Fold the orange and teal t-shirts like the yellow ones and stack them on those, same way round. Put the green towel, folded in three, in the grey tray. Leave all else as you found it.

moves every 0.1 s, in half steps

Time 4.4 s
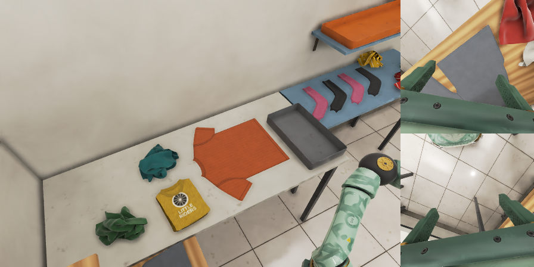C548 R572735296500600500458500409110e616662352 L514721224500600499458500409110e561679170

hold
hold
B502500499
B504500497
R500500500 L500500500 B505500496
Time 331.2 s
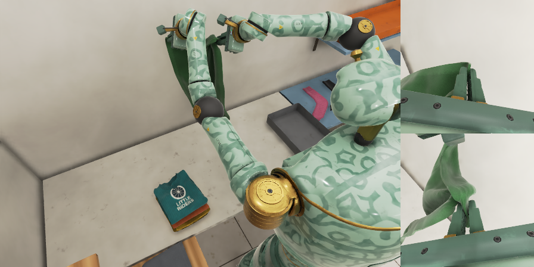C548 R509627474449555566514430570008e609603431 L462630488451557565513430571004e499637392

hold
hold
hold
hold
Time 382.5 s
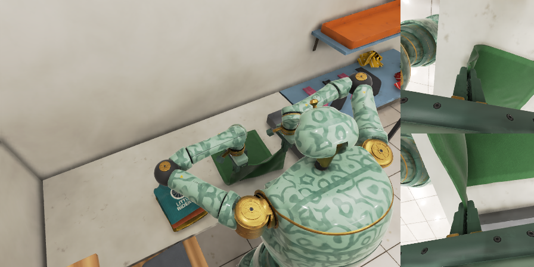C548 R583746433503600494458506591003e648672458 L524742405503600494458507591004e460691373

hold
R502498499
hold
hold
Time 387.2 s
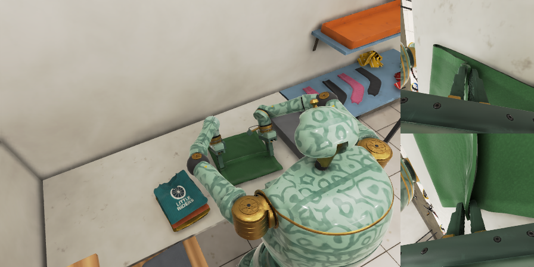C548 R574774448520580443473560575010e625697460 L510774432520580444473560575010e486711394

L500498500500500500497
hold
hold
L502498499500500500505
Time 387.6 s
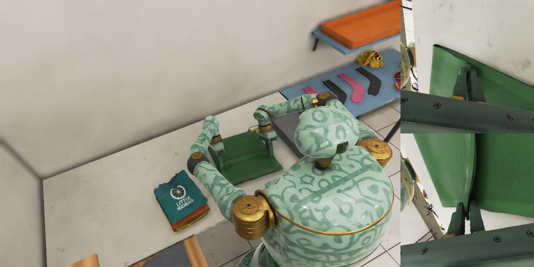C548 R574774448520580443473560575010e625697460 L510774432520580444473560575004e486711394

hold
hold
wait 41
R500500500500500500511 L499500498500500500511
R500498500 L500498500
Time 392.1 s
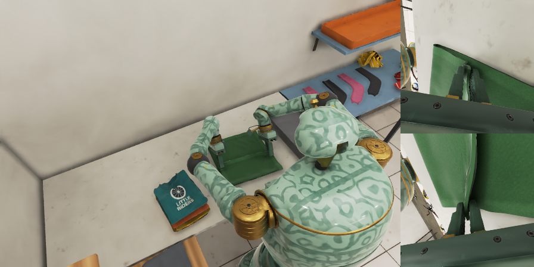C548 R574774448520580443473560575010e625697460 L510774432520580444473560575020e486711394

R501496502500500500515 L499496502500500500511
R498492509502500501500 L498492507502500501500
R494490516507500502518 L497490509507500502503
R491488526509500502500 L494488516509500503500
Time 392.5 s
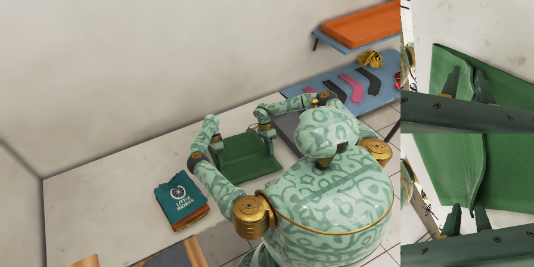C548 R573773451519582446472558577028e625696460 L509773434519582446472557577027e486710395

R487484535511500503507 L492484523509500503503
R485478542516500506500 L490478530514500506500
R485472542523500508503 L491470534523500508503
R485460542528500510500 L488460537530500510500
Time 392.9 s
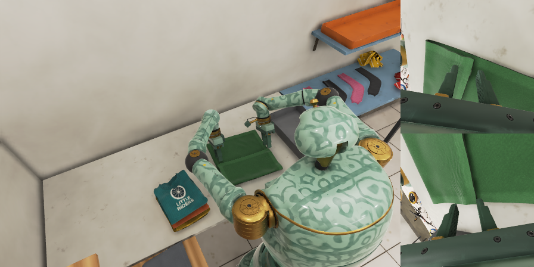C548 R570768460516589457470545584033e624691460 L507768441515589458470545584033e484707395

R484450544531500512503 L487450541533500511503
R483448549533500511500 L484448544533500511500
R482450551533500511500 L483450547533500511500
R480454554531500512500 L479454548531500512500e488488493
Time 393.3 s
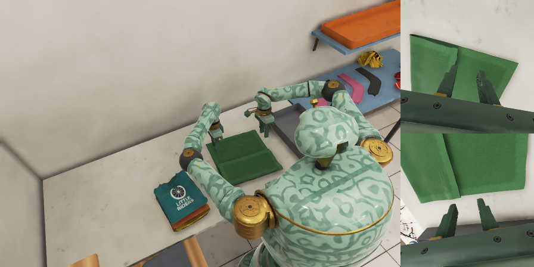C548 R566757470507598480467522592036e628682460 L503757451507598480467521592036e479701393

R479460554528500509500 L478460546528500510500
R477464557525500507500 L479466548528500509500
R475468557523500508500 L477468551528500509500
R479474550521500508500 L480474544524500510500
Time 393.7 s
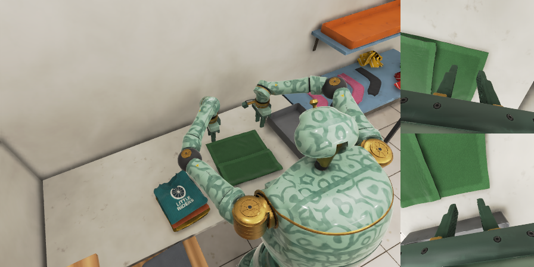C548 R561750483501600497466503594036e627677459 L498750461500600500466500594036e478700392

R481478543519500507500 L484478536519500509500
R486484531514500504500 L487486527514500506500
R491490519509500503500 L492492517509500503500
R497496509 L496496507
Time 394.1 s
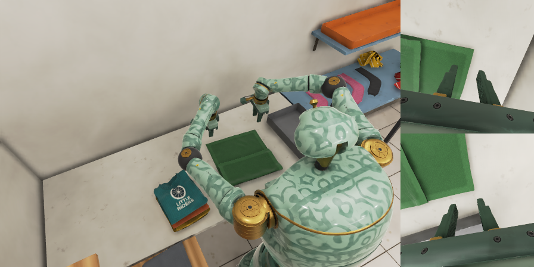C548 R558747489498600506466493594036e626676459 L496747467496600509466490594036e479699392

R499498504 L501496502502500499500
L499498498
L499500498
hold
hold
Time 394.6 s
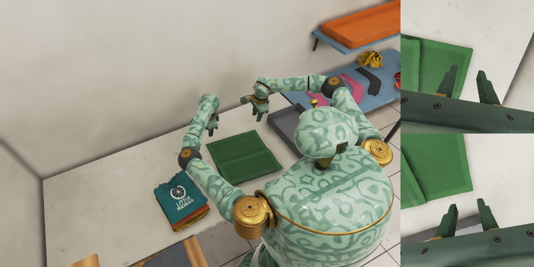C548 R558747489498600506466493594036e625676459 L496747467497599510466490594036e479699392

R501502498 L499502498
R499514498e499510504 L499514498e496516501
R500530500e501530510 L500530500e491538505
R500546500498500499500e503546516 L501548502e488554508
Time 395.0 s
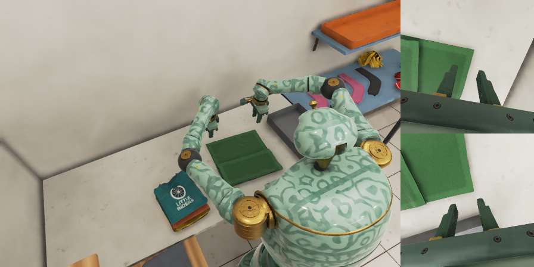C548 R558751489498600507466493594036e626679460 L496751467497599510466490594036e478703393

R501556502e503554518 L501556502e485558506
R500550500e505550517 L500550500e485552506
R501542498e505544517 L501542498e483546507
R499538498e507542517 L501536498e481542508
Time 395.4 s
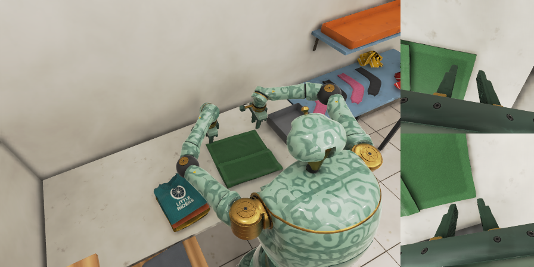C548 R558762489498600505466494594036e626690464 L496762467497599510466490594036e474715394

R499536498e507542517 L501536498e481540508
R501524498e509536516 L499524498e481532508
R501506498502500501500e509520510 Le487512504
hold
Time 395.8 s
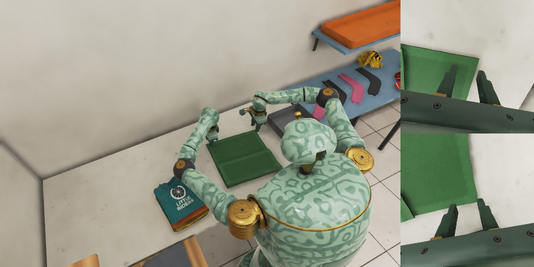C548 R558768489498600506466494594036e628697467 L496768467497599509466490594036e471721395

L501494498
hold
hold
R501502502496500499500 L501504502498500499500
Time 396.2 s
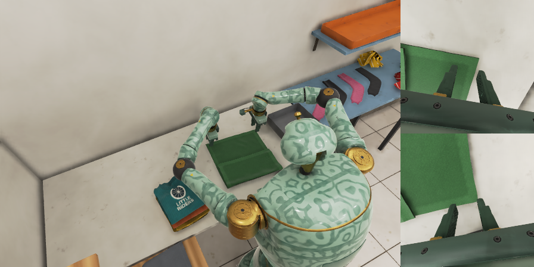C548 R558767489498600507466493594036e628697467 L496767467497599510466490594036e471721395

R503504503493500498500 L499504504493500498500
R502512506490500495500 L498510509486502496500
R502520508486500494500 L497516511484502494500
R500524508486502496500 L497524511484500494500
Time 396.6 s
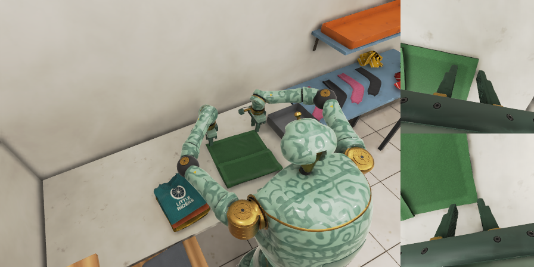C548 R559770490501600499466502594036e625699467 L495769469500600501467499594036e475720399

R500526506489502497500 L497528509486500494500
R499528504493500498500 L498530507491500497500
R499524502 L499526504
R500514500 L498516501
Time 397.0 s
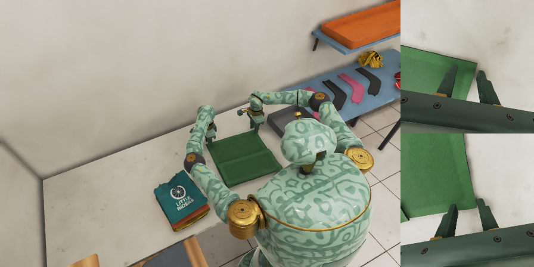C548 R558776492503600493467508594036e622703467 L495776471503600493467508594036e481723403

hold
hold
L502498499
R502500499 L502500499
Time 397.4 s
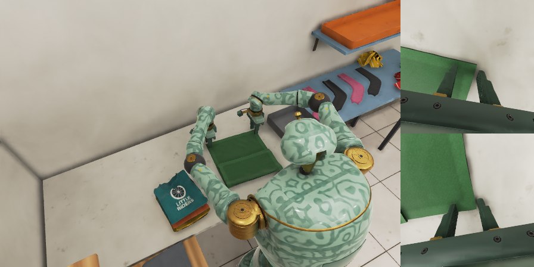C548 R558776492502600493467507594036e622703467 L495776471502600493467507594036e481723403

R502510499 L502508499
R501518498 L499518498
R499516498 L499518498
R499510498 L499510498
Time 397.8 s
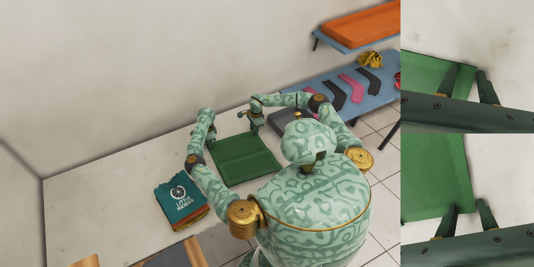C548 R558779492502600493467507594037e622705467 L495780471503600493467507594036e481725403

L502504499
R501504498500500500497 L502506499
R500504500500500500490
R500506500
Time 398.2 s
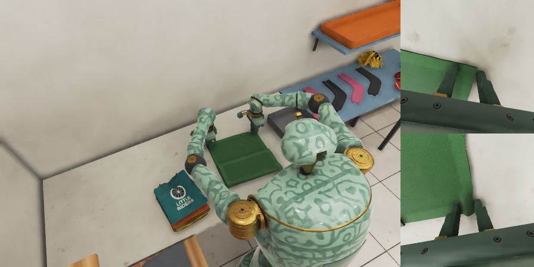C548 R558779491502600493467507594027e621705467 L495780470502600493467507594036e482725403

R500506500500500500509 L500506500
R500504500500500500506 L500506500500500500496
L501506498
R502504499502500499495 L501506498500500500496
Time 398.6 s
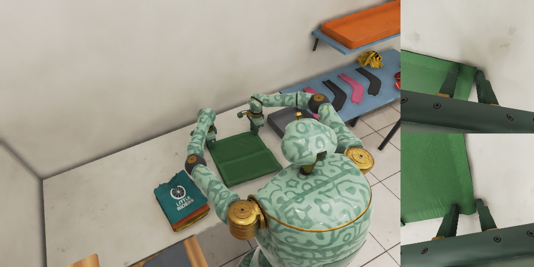C548 R558779491502600493467508594029e621705467 L495780470502600493467507594030e482725403

R501504498 L501506498
R501506498500500500497 L501504498500500500496
R501504498 L501504496
R501504498500500500497 L499506498500500500497
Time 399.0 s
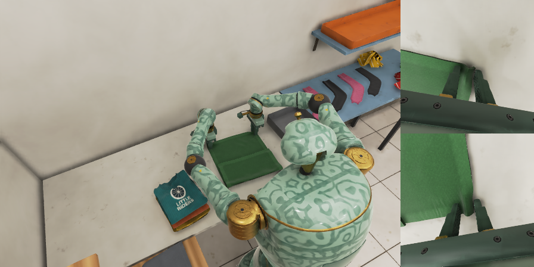C548 R559779491502600493467508594023e622705467 L495780470503600493467507594023e481725403

L501506498
R501506498500500500497 L501506498502500499496
L501504496
R501504498500500500497 L499506496501500502497
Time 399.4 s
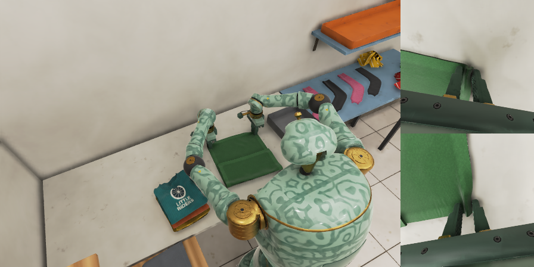C548 R559779490502600493467508594017e622705467 L495780469503600494467507594016e480725402

R503504495 L501506496
R501506498502500499496 L499506498500500500497
R501506498 L499506496
R501506498500500500494 L499506496500500500494
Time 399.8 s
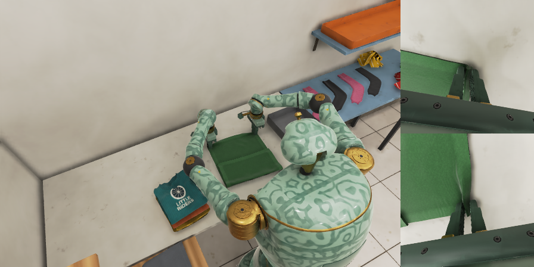C548 R559779490502600493467507594007e623705467 L495780469503600494467507594006e480725402

R502504493499500498494 L502506493500500500494
R503506491 L502506491
R504504493500498500500
hold
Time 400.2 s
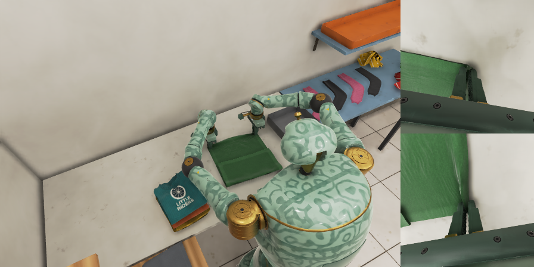C548 R559779489502600493467507594006e623705467 L496780468503600494467506594006e479726401

hold
R499506498
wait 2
R501500498 L501500498
R501492498502500499500 L501492496501500502500
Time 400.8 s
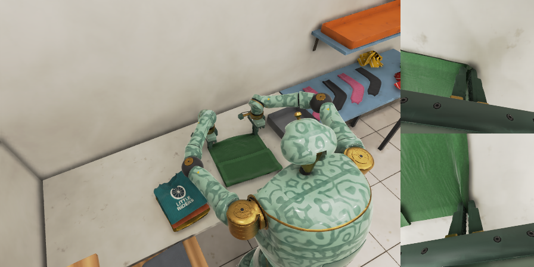C548 R559779489503600493467507594006e623704467 L496779468502600494467507594006e479725401

R503480495504500501490 L500480494503500503500
R503466491507500502500 L502466491507500502490
R504456486509500503500 L505458488507500502500
R506454484509500503500 L506456486507500504500
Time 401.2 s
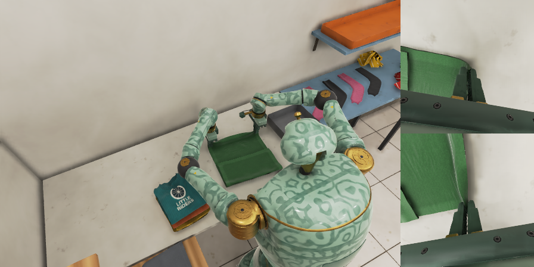C548 R560771487501600499467501594005e627700467 L496772466500600498467502595004e475723398

R507454481509500503500 L507456481509500503500
R507454475509500503500 L507456475509500503500
R510458470511500503500 L510458470509500503500
R511460467511500503500 L512460469509500503500
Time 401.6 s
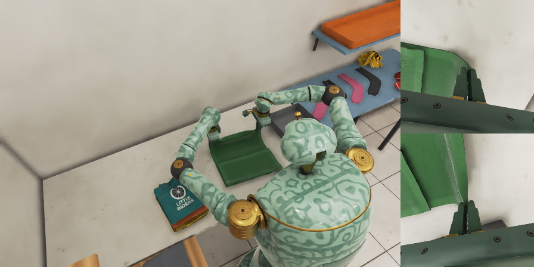C548 R562762481498600507467493594004e633694466 L498763461497600506467493594004e469718394

R512466463512500505500 L513466467511500503500
R511470461512500505500 L513470465511500503500
R512476463509500503500 L513476465511500503500
R513480467509500502500 L511482467509500503500
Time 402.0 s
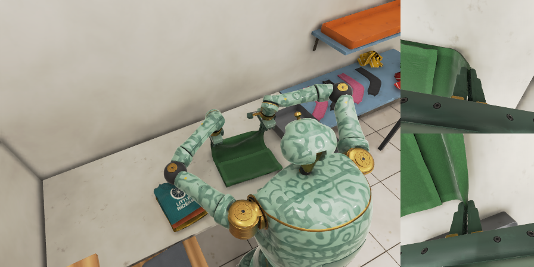C548 R565756474495599515467484593004e639689465 L501757453495599515468484593004e463715388

R510486476507500502500 L508488477507500502500
R506492484 L506492484504500501500
R502498493502500501500
hold
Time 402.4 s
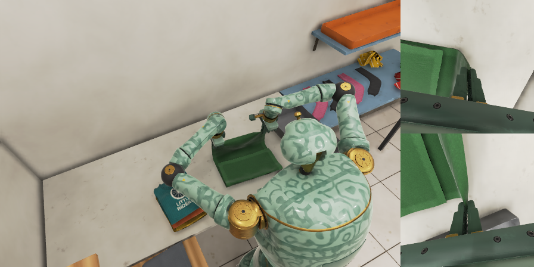C548 R566755471494598518468481593004e641688464 L502756451494598517467482593004e461714385

hold
R501498498 L502498499501500502500
hold
hold
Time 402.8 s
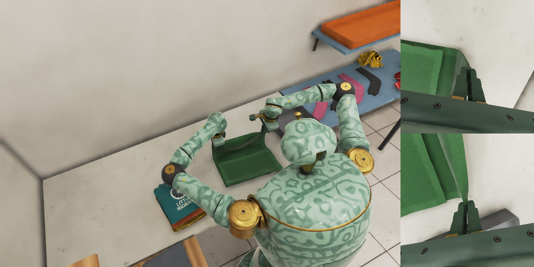C548 R566755471494598518468481593004e641687464 L502756451493598517468481593004e461714386

hold
B496500500
B484502500
R501498498 B469503500
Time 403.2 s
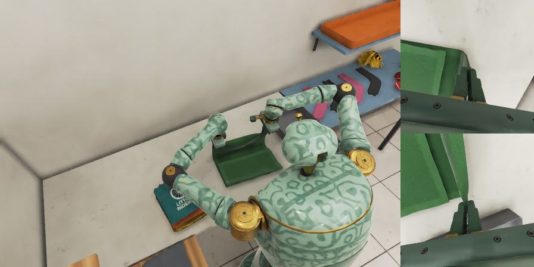C548 R567756468494598517467482593004e642688461 L503756447493598517467482593004e462714383

B461505499
B464505498
B476503499
hold
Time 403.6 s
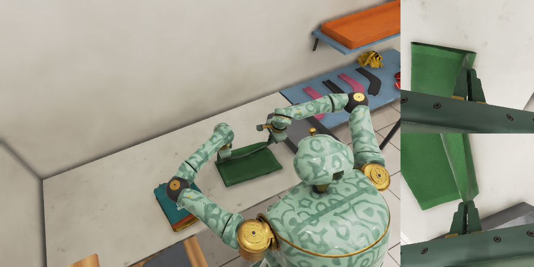C548 R572755454494598518468481593004e647687448 L508755434493598518468481593004e467714370

hold
hold
hold
hold
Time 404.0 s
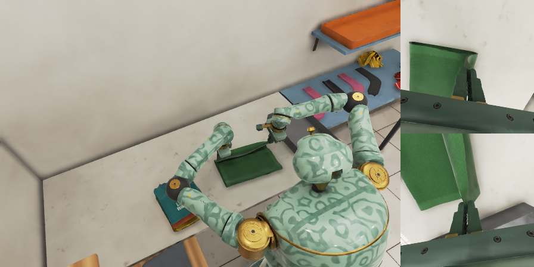C548 R572755455494598518468481593004e647688448 L508756435493598517468481593004e467714370

hold
hold
hold
hold
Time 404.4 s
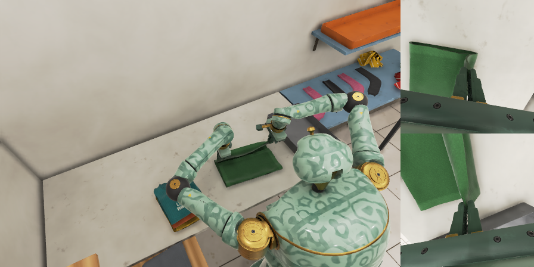C548 R572755455494598518468481593004e647688448 L508756435493598517468481593004e467714370

hold
hold
hold
hold
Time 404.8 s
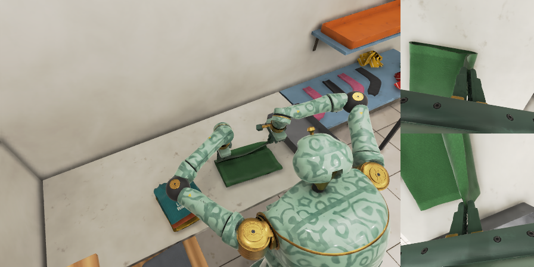C548 R572755455494598518468481593004e647688448 L508756435493598517468481593004e467714370

hold
hold
hold
hold
R501498496502500501500 L501498498502500501500
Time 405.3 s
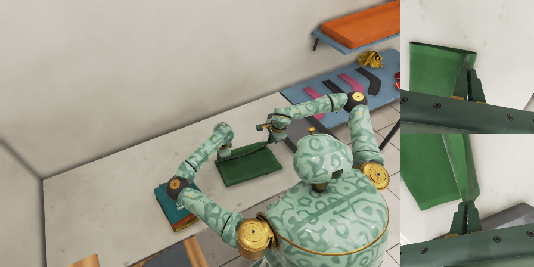C548 R572755455494598518468481593004e647688448 L508756435493598518468481593004e467714370

R502500493504500501500 L502500493504500501500
R505502488507500502500 L503504489507500502500
R505506482509500503500 L504506484509500503500
R506510477512500505500 L506508477514500504500
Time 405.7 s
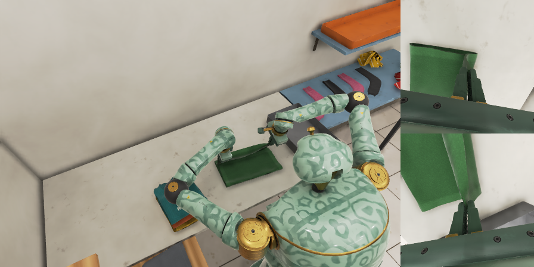C548 R572756452492597523468475591004e647687448 L508757432491597523468475591004e465715368

R507514475514500504500 L507512475516500504500
R509516474514500504500 L507516475516500506500
R509520474514500506500 L509518474516500506500
R509522474516500506500 L509520474516500506500
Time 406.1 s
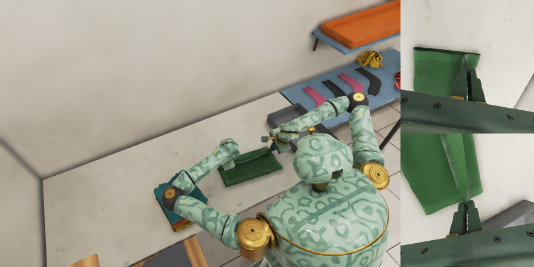C548 R574760447488593534469464588004e648688448 L510761427488593535469463588004e462718362

R509520472516500506500 L507520475516500506500
R509524472516500504500 L505524475516500506500
R509528474514500504500 L508526477516500506500
R510530476514500504500 L508530477516500506500
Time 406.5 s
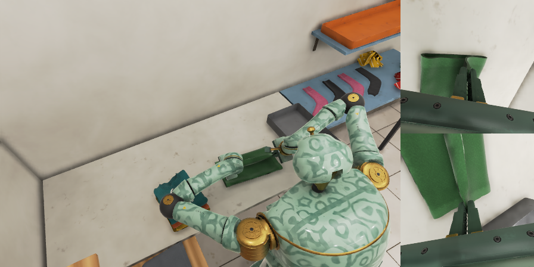C548 R576766441485589544471454584004e645690449 L511766422484587546471451582004e460724358

R510532476516500504500 L508530479516500506500
R508530477514500504500 L509528481514500504500
R507524481512500505500 L506524484512500505500
R505516488 L505516488509500503500
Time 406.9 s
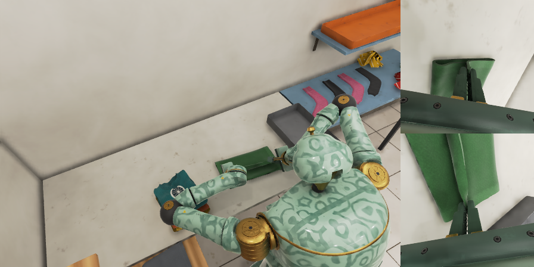C548 R578772437482584552472445579004e638692450 L513772418481582554473443577004e460730354

R504512493504500501500 L504510493
L501504498502500501500
hold
hold
hold
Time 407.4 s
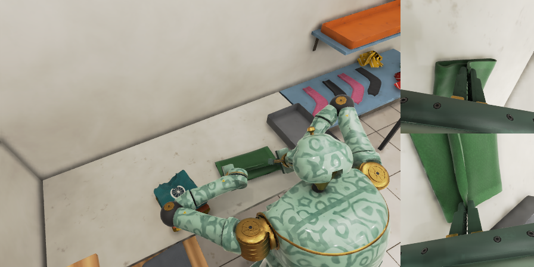C548 R578773436482583552472444578004e636693450 L513773418480581555473441576004e460732353

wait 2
R499498498501500502508 L501500498500500500508
R499498498500500500500
R501498498499500498510 L501498498499500498510
R501498498498500499505 L501496498498500499505
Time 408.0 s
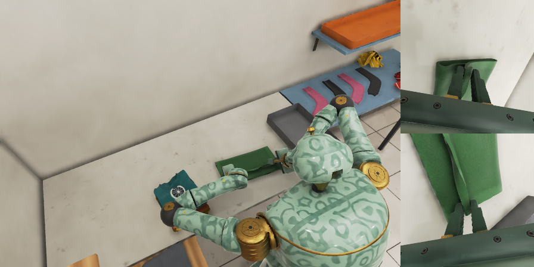C548 R578773436482583552472445579014e636693450 L513773417481581555473442577015e460732353

R503498495496500499506 L501496496495500497505
R503496491493500498500 L503498491493500498500
R504496486491500497516 L504496486491500497506
R506496484488500495500 L506496484486502496500
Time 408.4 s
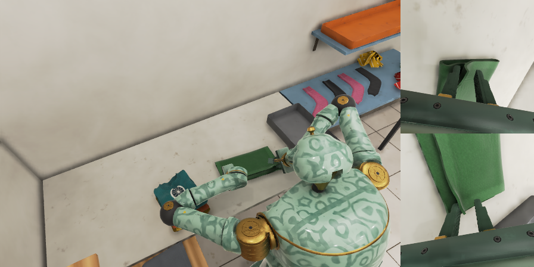C548 R578772434483586548471449581027e638693450 L514772416483584551472446579027e460730354

R506496479484500494505 L506494479482500495505
R508494477480502496500 L509494474479500494500
R507494475479500494505 L511494474477500492505
R507492481479500494500 L509492481477500492500
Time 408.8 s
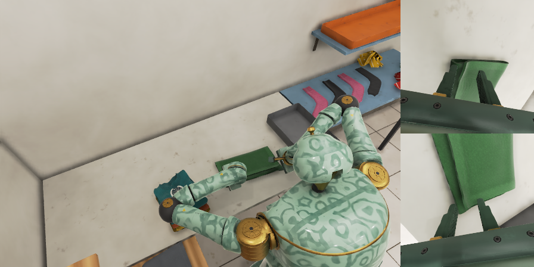C548 R580771430487592536470462587037e641694450 L515771411487592538470460587037e460726355

R503490491479500494506 L505488488479500492506
R501484498479500494500 L502484493479500492500
R501476498481500493504 L501478496477500492504
R502474499483500492500 L499474498479500494500
